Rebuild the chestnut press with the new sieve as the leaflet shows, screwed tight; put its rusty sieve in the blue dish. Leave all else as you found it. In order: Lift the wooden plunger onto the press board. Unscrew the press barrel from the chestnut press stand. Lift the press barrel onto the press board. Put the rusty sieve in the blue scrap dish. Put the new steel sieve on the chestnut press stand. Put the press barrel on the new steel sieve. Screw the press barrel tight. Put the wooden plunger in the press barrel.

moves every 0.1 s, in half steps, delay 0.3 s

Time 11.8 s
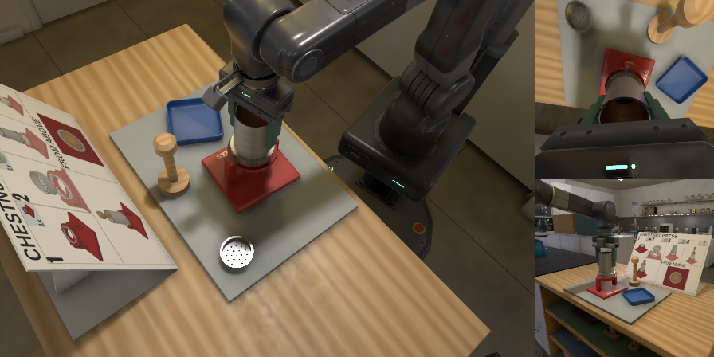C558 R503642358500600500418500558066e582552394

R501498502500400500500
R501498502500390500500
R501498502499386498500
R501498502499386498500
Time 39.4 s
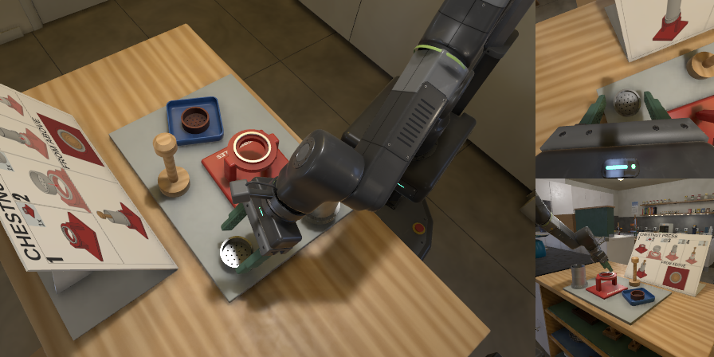C558 R496661312449584481465500594068e579558374

R502524503
R501514502
R501506502
R501502502
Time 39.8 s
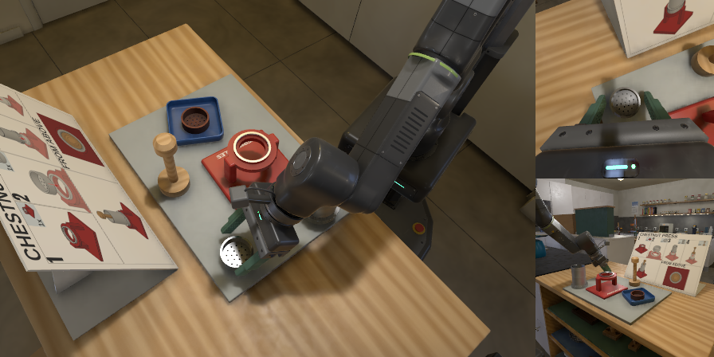C558 R496668313449584481465500594068e576560372

hold
hold
hold
R501498502497500499460
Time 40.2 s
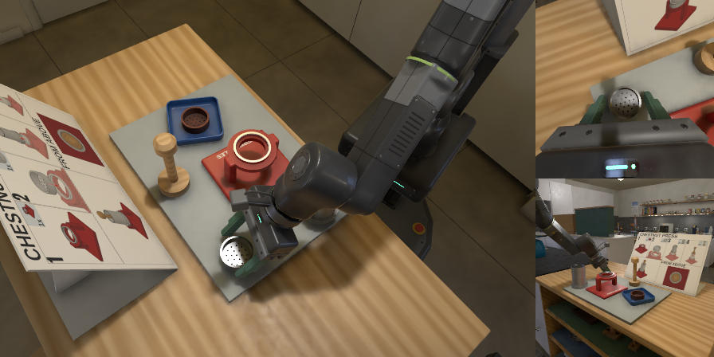C558 R496669312449584481465500594068e576560371

R501498502497500499460
R501498502500500500460
hold
R501498502500498500460
R501500502500500500490
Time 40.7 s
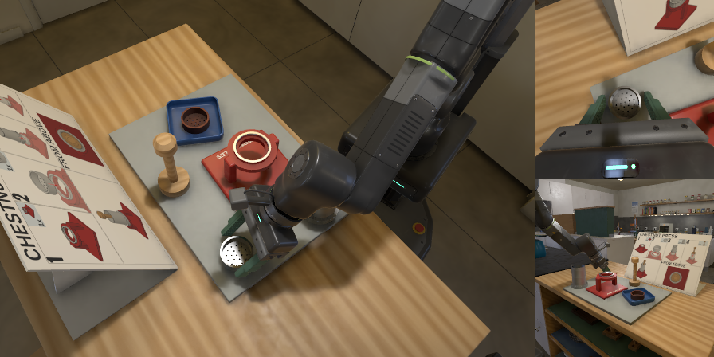C558 R496669312450584481465501594063e576560372

R502484503500500500490
R503456505500500500490
R504430521500502500500
R507420545500508500500
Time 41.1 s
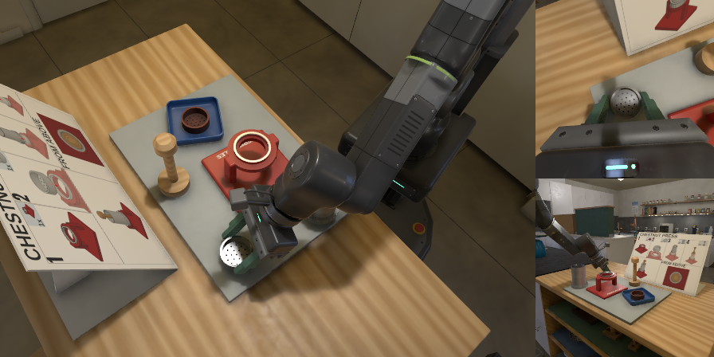C558 R496668313450584481465500594056e576560372

R510430572500512500500
R512448592500516500500
R512464604500518500500
R511472607500520500500
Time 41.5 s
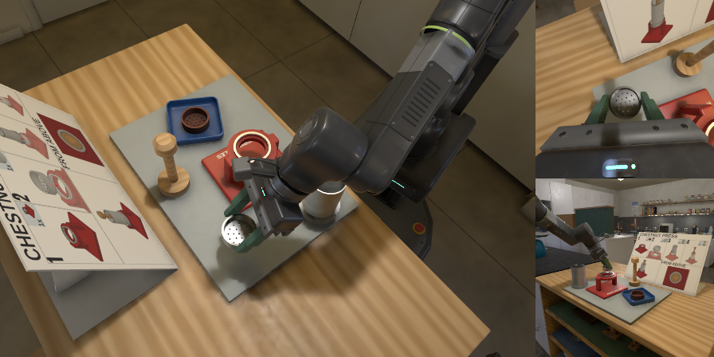C558 R497653321449584483469501595056e584554384

R511474607502520499500
R513474606502518499500
R512484590500516500500
R508502561501510502500
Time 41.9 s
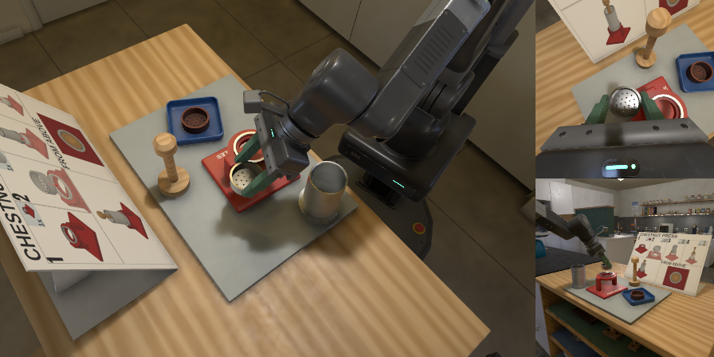C558 R499646344447584490482501598056e593550398

R503514531501506502500
R500514512
R499508503
R500504500
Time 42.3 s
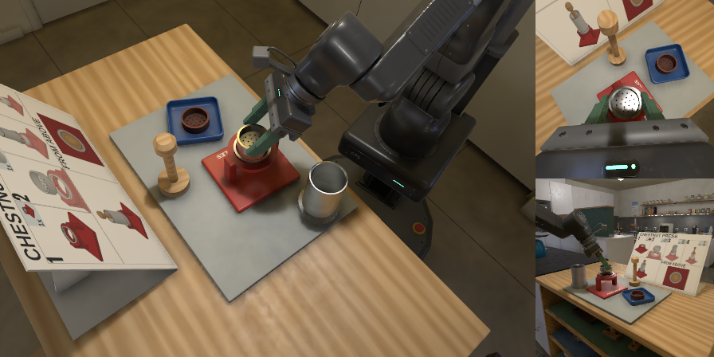C558 R501645358446584494490501600056e598549405

hold
hold
hold
hold
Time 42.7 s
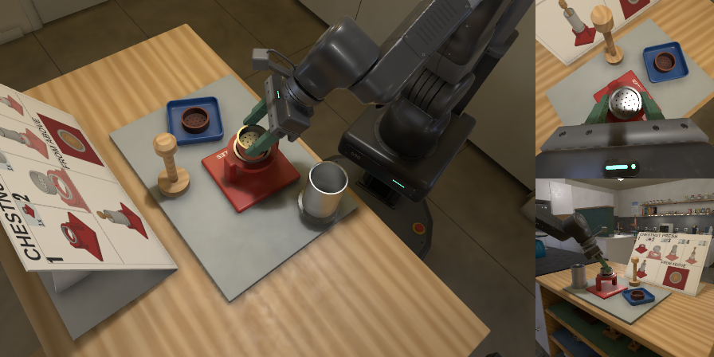C558 R501647358446584494491501600056e598550404

hold
R502500499
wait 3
R500500500
R500506500502500499500
R500510500
R500510500
R500510500
R500508500
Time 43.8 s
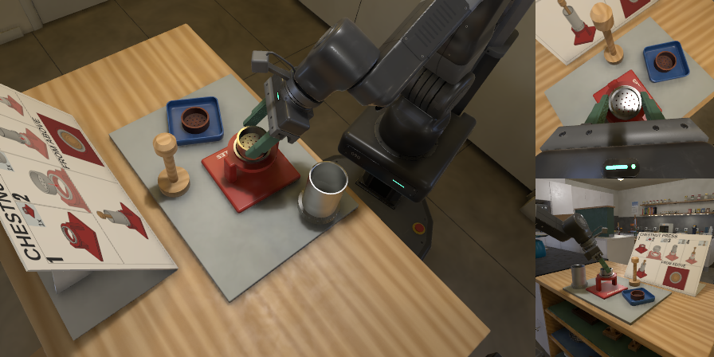C558 R501648358447584495491500600056e597550403

R500506500
hold
hold
R503502501500500500530
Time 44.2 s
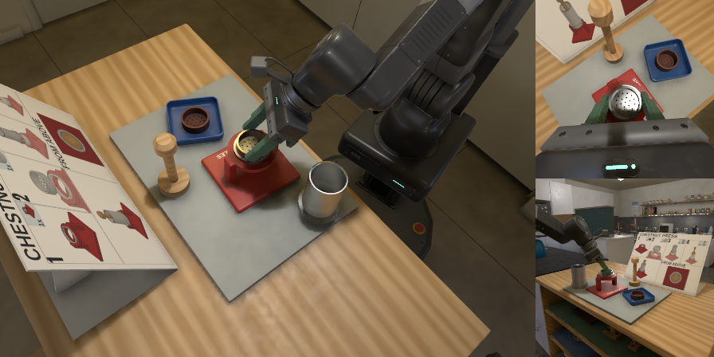C558 R501650358447584495491500600056e596550402

hold
hold
hold
R500500500
hold
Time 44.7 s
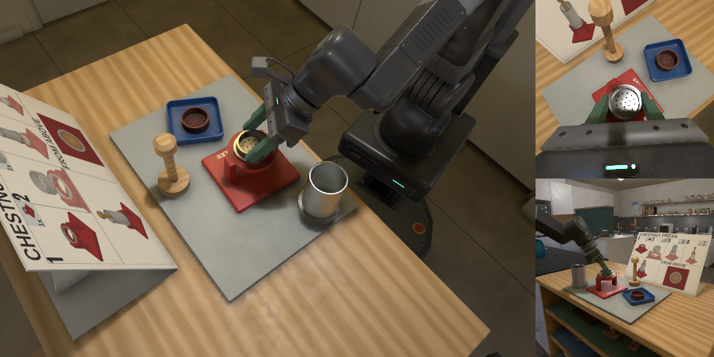C558 R501650358446584495491500600064e596550403

R502494499
R506470498
R515446493502498496500
R541452479513484482500
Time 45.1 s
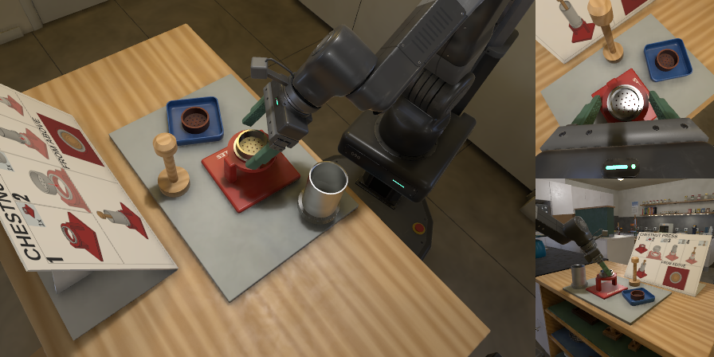C558 R501650358447584495491500600086e596550403

R571474462521468465500
R592490451521458455500
R600494448519456455500
R600496448516454454500
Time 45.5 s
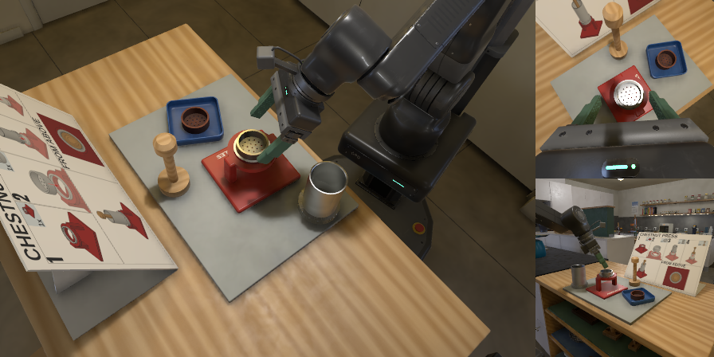C558 R509641353458591496479494598086e600549406

R593500452511456455500
R569508463506468465500
R543514478503480479500
R522516490502490489500
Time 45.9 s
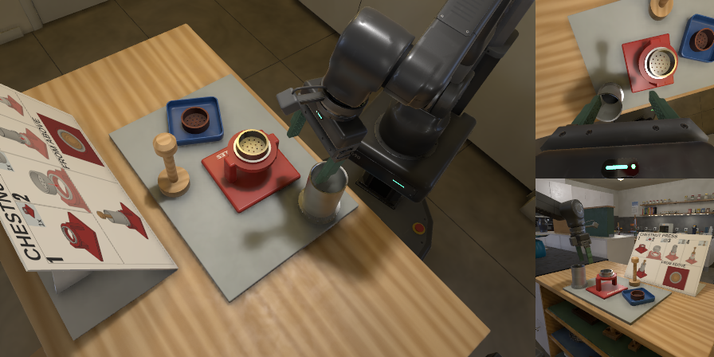C558 R530640343490599499447495584086e599550403

R508512497
hold
hold
hold
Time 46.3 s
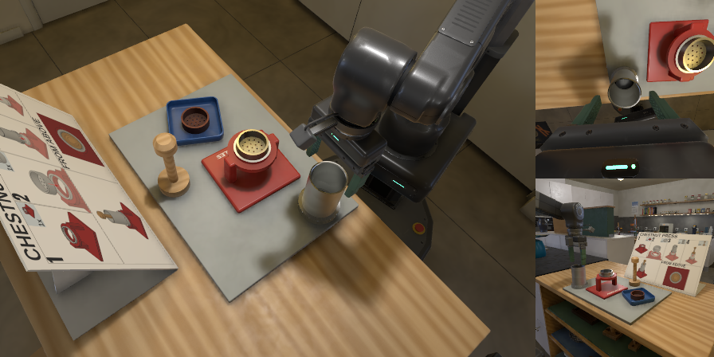C558 R536643339500600501439499579086e597550400

R502522499
R502546499
R501562502
R501562502497500499500
R501550502
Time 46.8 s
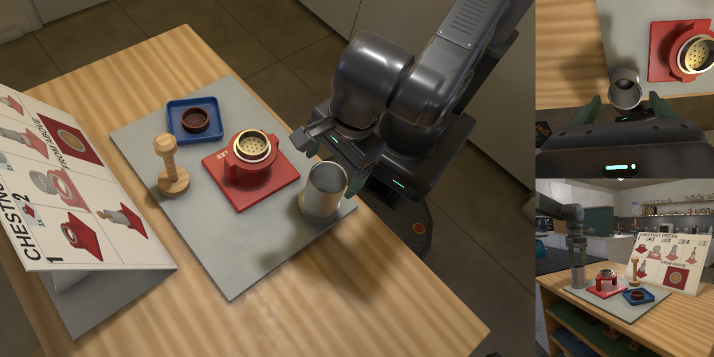C558 R536646339500600501439499579086e595550398

R501536502
R501520502
R500510500
hold
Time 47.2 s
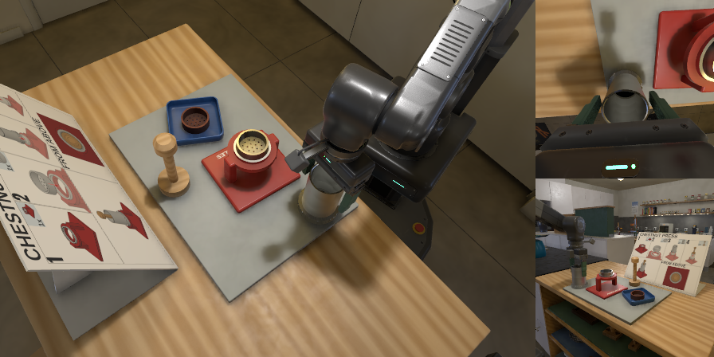C558 R536658339501600500439501579086e592551394

hold
hold
R501500502500500500460
R501500502500500500460
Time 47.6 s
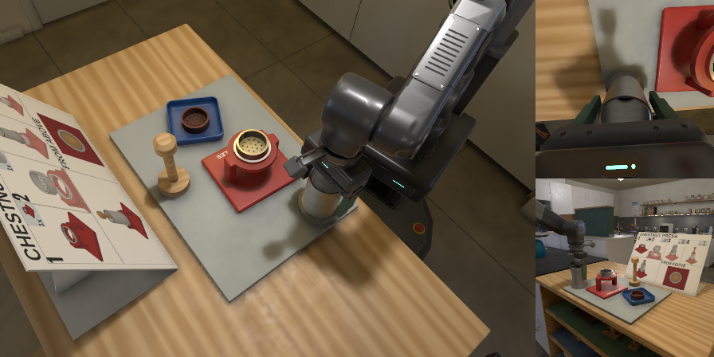C558 R536661339500600500439501579086e592551393

R501500502500500500460
R500498500500500500460
R502498499500500500490
R502498499500500500490
R501484502498500501490
R501456502
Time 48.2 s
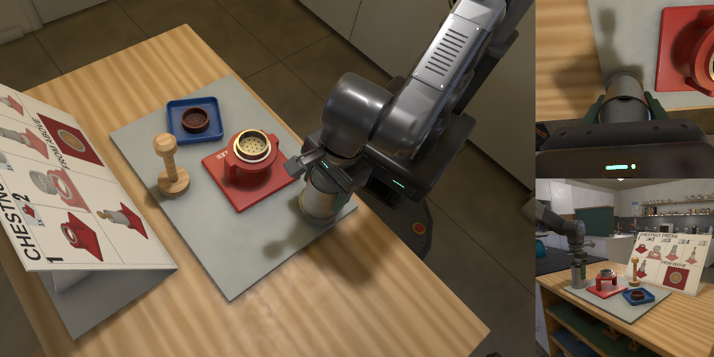C558 R536661339500600500439500579067e592551393

R494426506500502500500
R480406513
R458408524500508500500
R440424536500520500500
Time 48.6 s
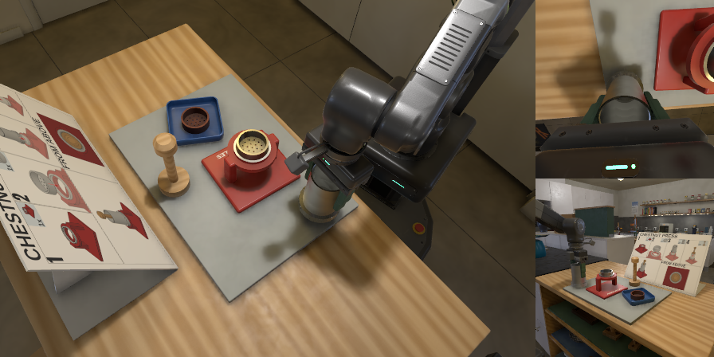C558 R536655339500600499439500579067e595550397

R424442544500528500500
R414454548501530502500
R411464550503530501500
R414472550501530502500
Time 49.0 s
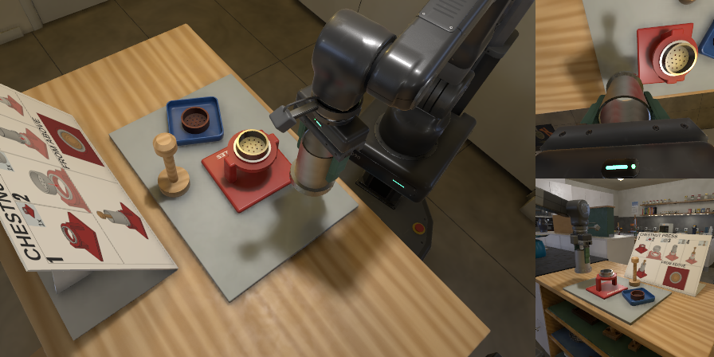C558 R526637345500600499447501585067e594550400

R430492542501524502500
R460518526
R482530509
R497522502
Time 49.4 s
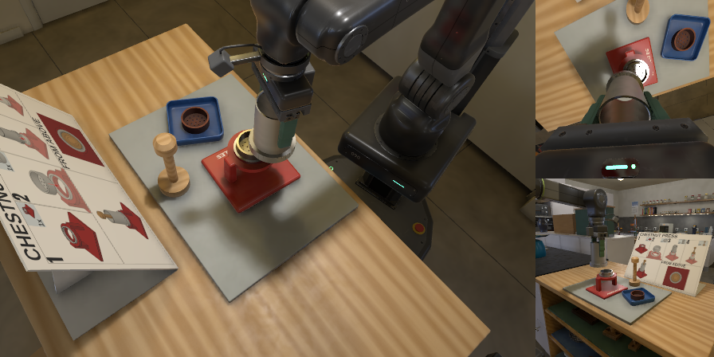C558 R507630356500600500467500595067e587551397

R501510502
hold
hold
hold
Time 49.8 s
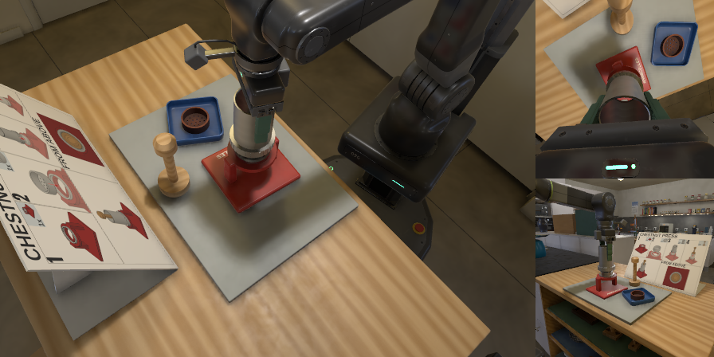C558 R503635358500600500470500595067e584552396

R503508498500502500500
R503516498
R502518499
R503514501
R503512501
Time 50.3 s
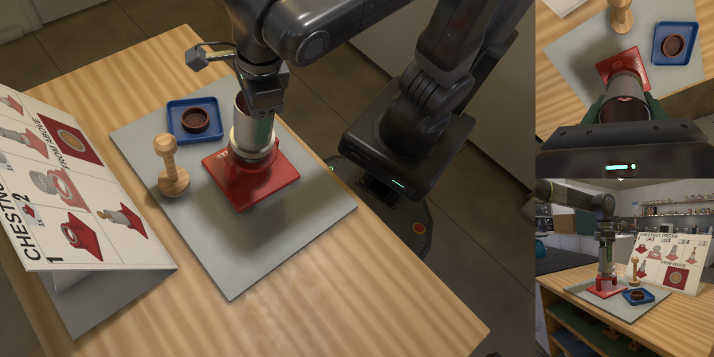C558 R503637358500600500471500596067e584552395

R503514501
hold
R502514499497500499500
hold
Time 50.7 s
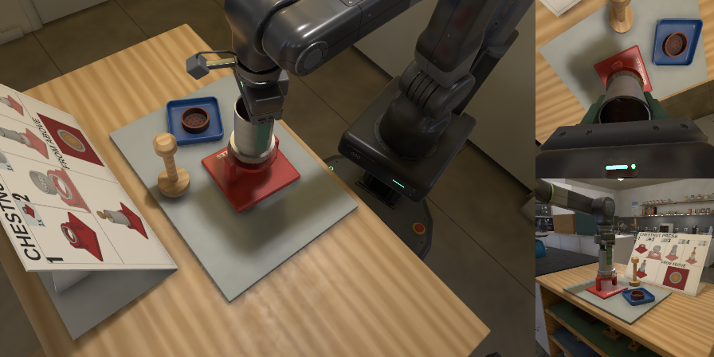C558 R503639358500600501471499596067e583552395

hold
R502504499
R503498498
R504496500
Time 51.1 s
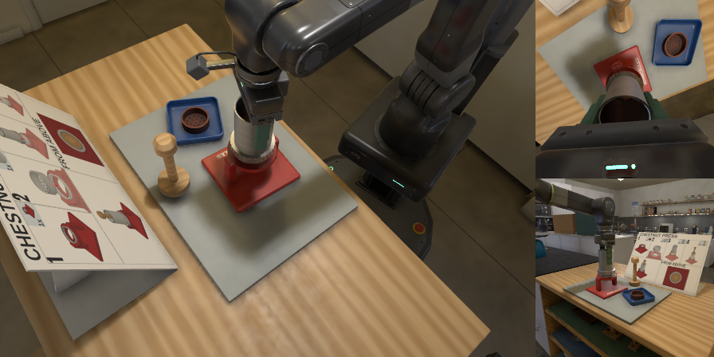C558 R503639358499600501470499596067e583552395

hold
hold
hold
R500498500
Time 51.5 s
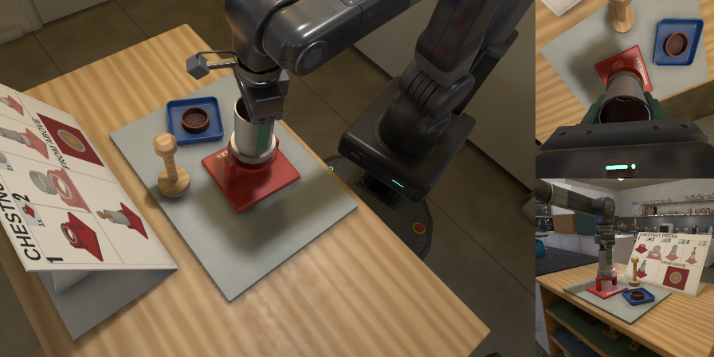C558 R503639358500600500471500596067e583552395

R500502500
R501504502
R503504501
R503504501
R503504501
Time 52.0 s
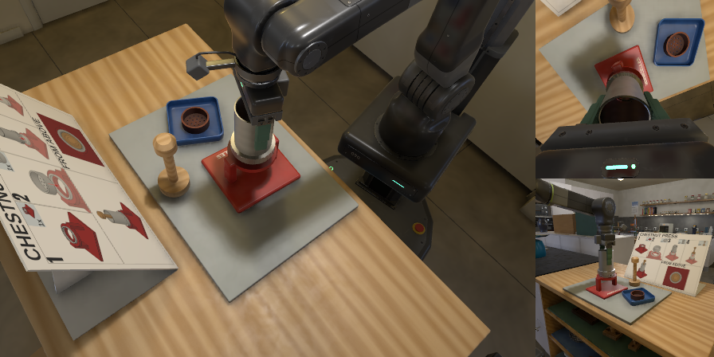C558 R503640358500600500471500596067e583552395

R501504502
R501506502
hold
R503504498
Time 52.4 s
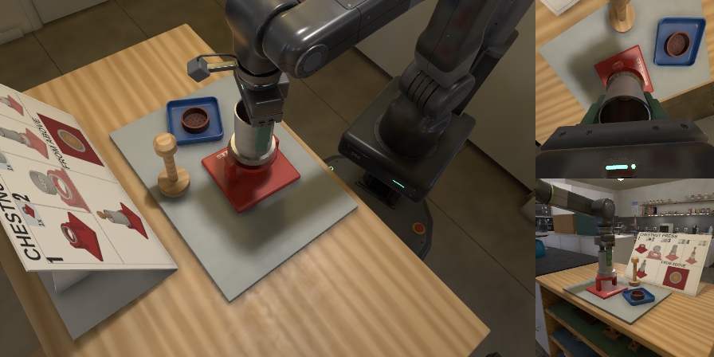C558 R503640358499600500470500596067e583552395

R502502499
hold
R502504499
R503506501
hold
R502506499
R503506498
R506504498
R504504500
hold
R503504501
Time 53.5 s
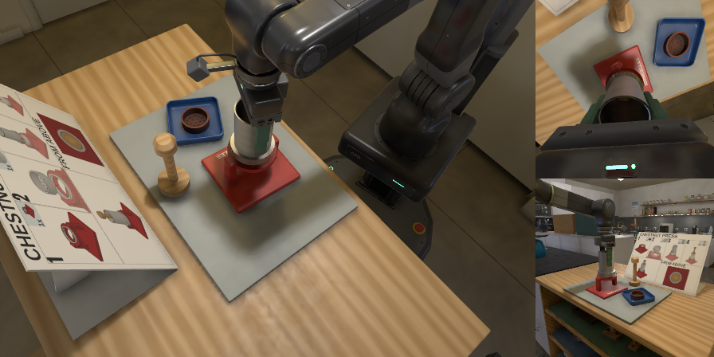C558 R503640358499600500471500596067e583552395

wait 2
R506506498
R507504496
R506504494
hold
R505504492
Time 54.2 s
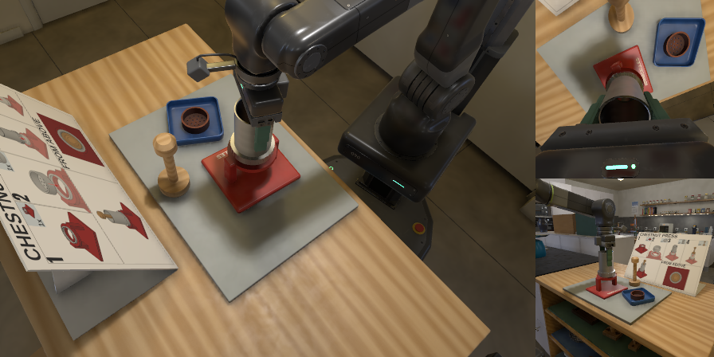C558 R503640358499600500471500596067e583552395

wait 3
R502506496
R502506499
R501504502
R501504502
R500504504
hold
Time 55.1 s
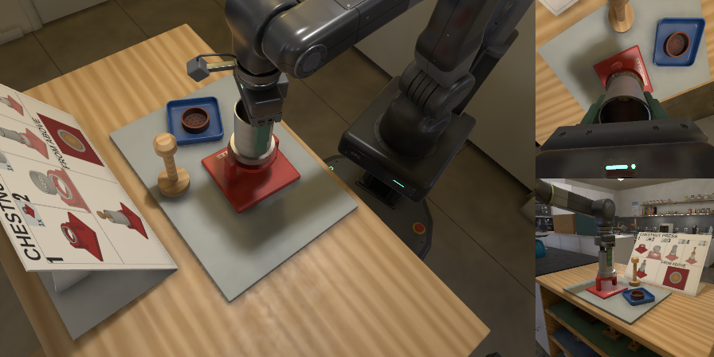C558 R503640358499600500471500596067e583552395

R500504504500502500500
R502504503
R500504504
R503504508
hold
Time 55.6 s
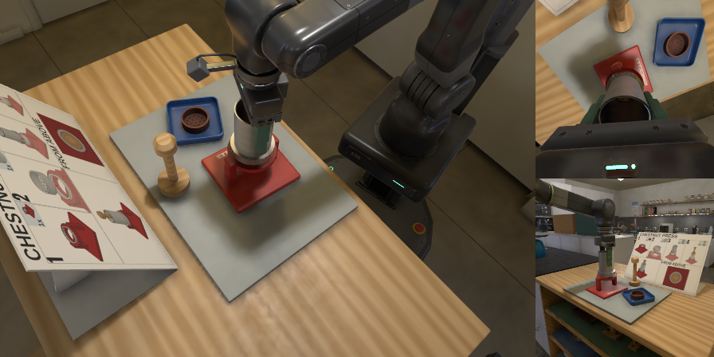C558 R503640358499600500471500596066e583552395

R505504508
hold
R508504509
R502496503
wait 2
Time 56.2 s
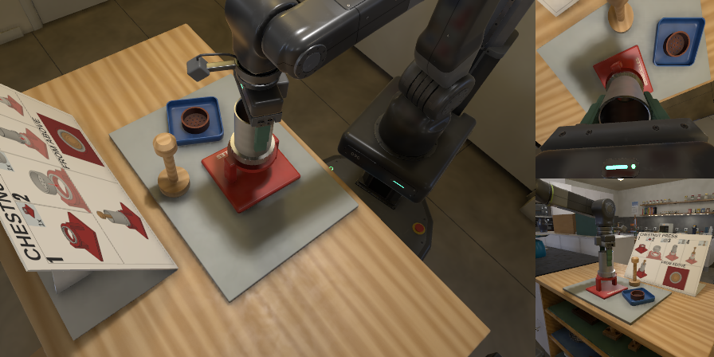C558 R503640358499600500471500596066e583552395

hold
hold
R502498503500518500500
R502498503500540500500
R502498503500564500500
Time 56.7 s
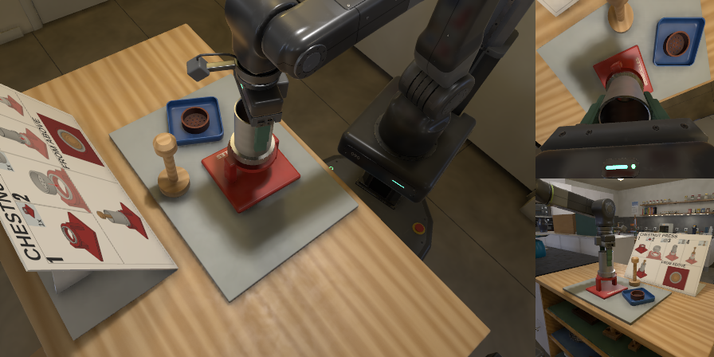C558 R503640358499600500471500596067e583552395

R502498503499582498500
R502498503499598498500
R502498503499610498500
R502498503500614500500
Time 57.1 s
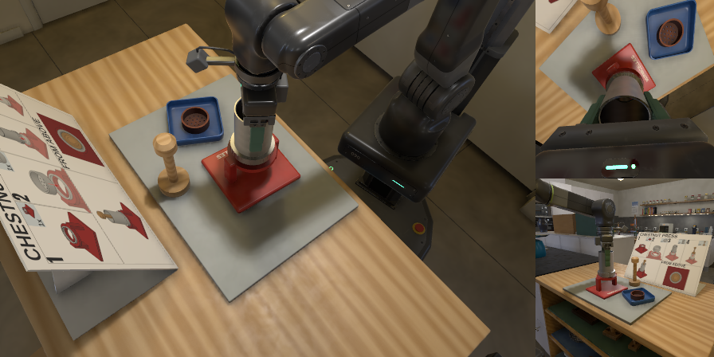C558 R503641358499600500506500600066e583552395

R502498503500616500500
R502498503500616500500
R502498503500616500500
R502498503500616500500
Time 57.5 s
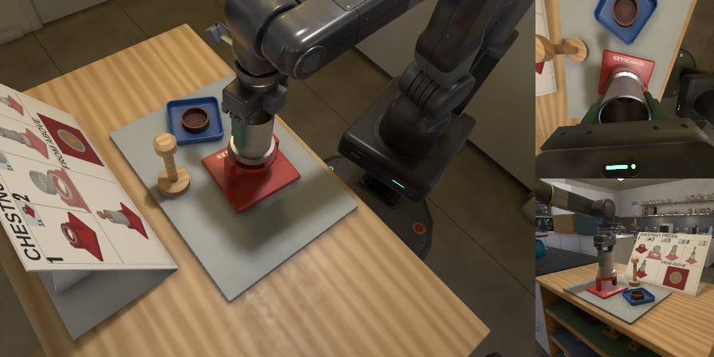C558 R503641358500600500576500565066e583552395

R502498503500616500500
R502498503500616500500
R502498503500616500500
R502498503500614500500
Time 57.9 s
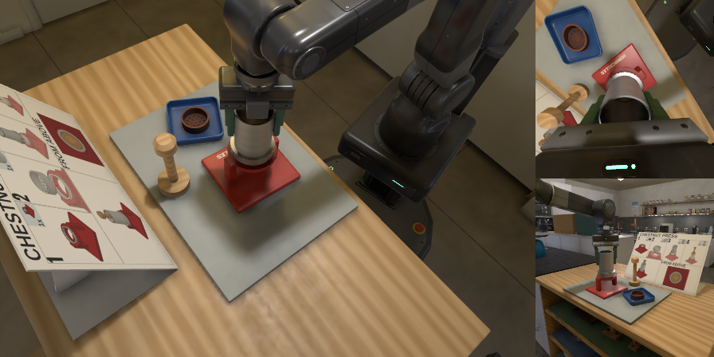C558 R503641358500600501599500485066e583552395

R502498503500614500500
R502498503500616500500
R502498503500616500500
R502498503500616500500
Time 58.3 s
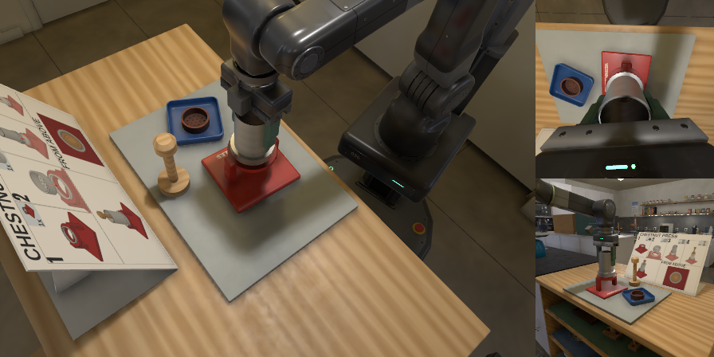C558 R503641358500600500554500416066e582552395

R502498503500614500500
R502498503500600500500
R502498503500582500500
R502498503500560500500
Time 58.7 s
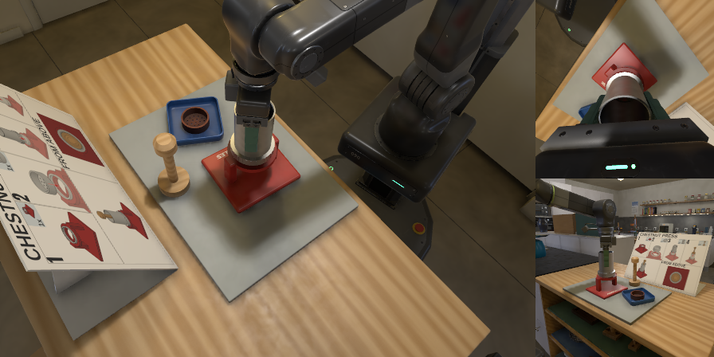C558 R503641358500600500472500404066e582552395

R502498503500540500500
R502498503500520500500
hold
hold
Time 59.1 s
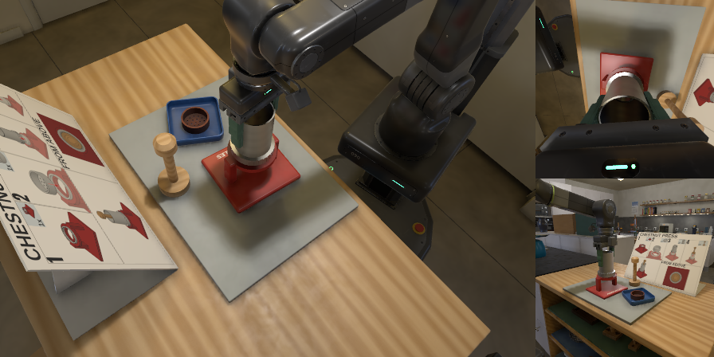C558 R503641358500600500426500433067e583552395

R502498503500500500511
hold
hold
hold
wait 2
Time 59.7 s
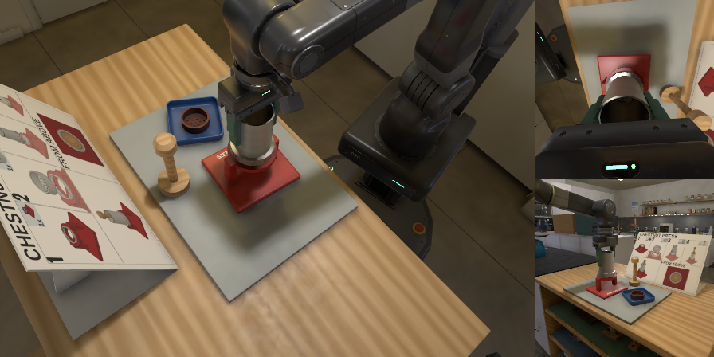C558 R503641358500600500422500438066e583552395

R503500501500494500500
R503500501500468500500
R502498499500436500500
R500498500500412500500
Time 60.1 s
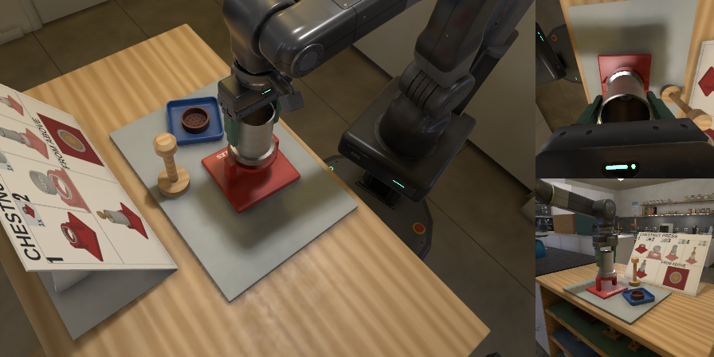C558 R503641359500600500422500437077e583552395

R501498502500398500500
R501500502500390500500
R503500501500388500500
R502498499500390500500
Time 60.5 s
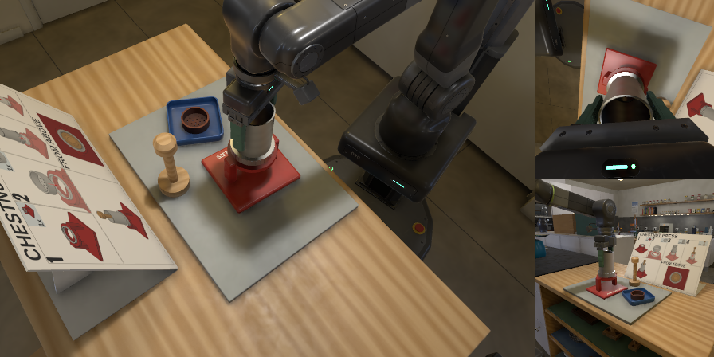C558 R503641358500600500463500407078e582552395

R502498499500390500500
R501498502500390500500
R501498502500390500500
R503498501498390501500
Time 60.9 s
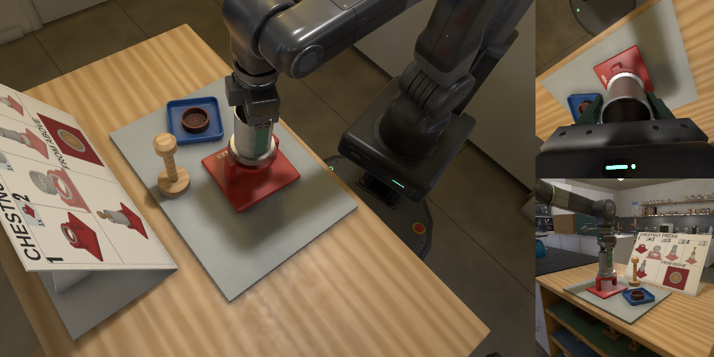C558 R503641358500600500543500410078e582552395

R502500499498390501500
R503498501501390502500
R501498502501390502500
R503498501500390500500
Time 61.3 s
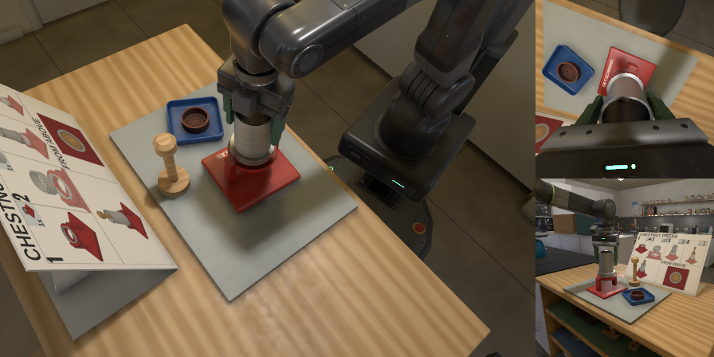C558 R503641358500600500596500471078e583552395

R500498500500390500500
R502498499500394500500
R503500501500402500500
R503500501500428500500
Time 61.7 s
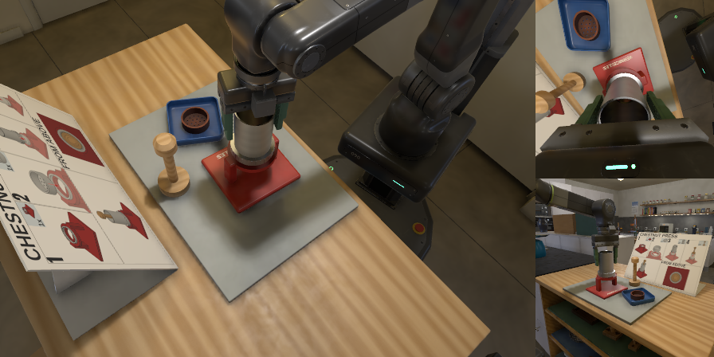C558 R503641358500600500586500550078e583552395

R501498502500456500500
R500498500500478500500
hold
hold
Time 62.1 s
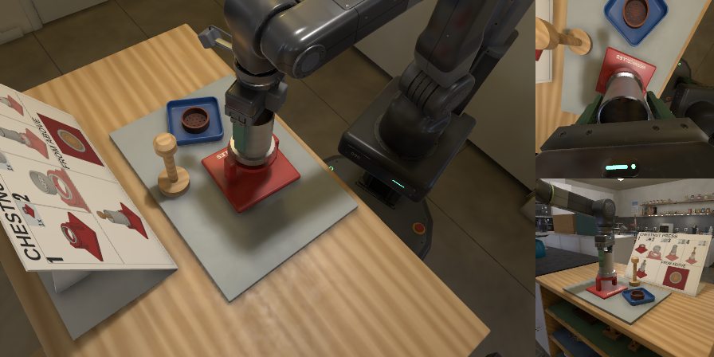C558 R503641358500600500540500591077e583552395

hold
R503498501498500501460
R503500501498500501460
R501500502500502500460
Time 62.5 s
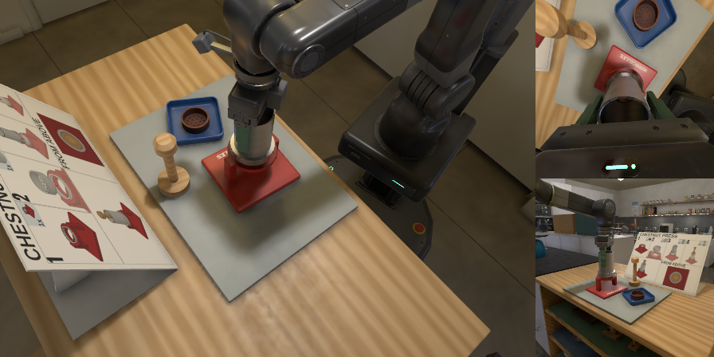C558 R503641358500600500535500594077e583552395

hold
R502498503500500500460
R502498503500500500490
R502498503500510500490
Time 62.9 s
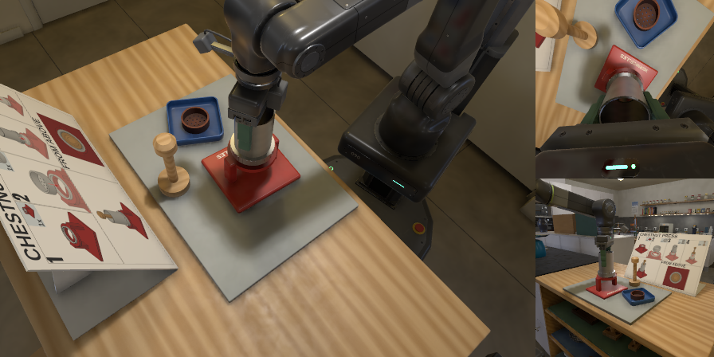C558 R503641358500600500535500594066e583552395

R503498501500528500490
R503498501500550500500
R503498501500572500500
R501498502500590500500
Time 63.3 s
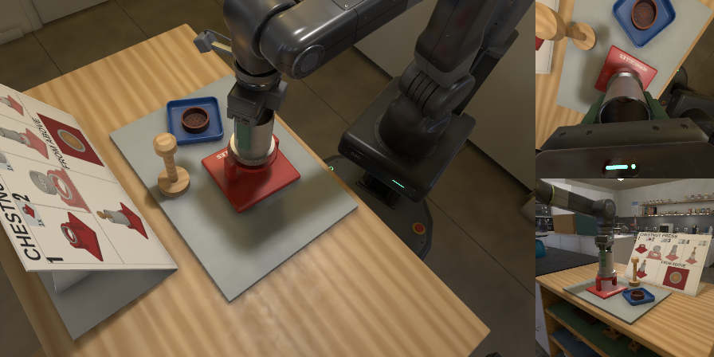C558 R503641358500600500544500590065e583552395

R501498502500604500500
R501498502500612500500
R503498501500614500500
R503498501501614502500
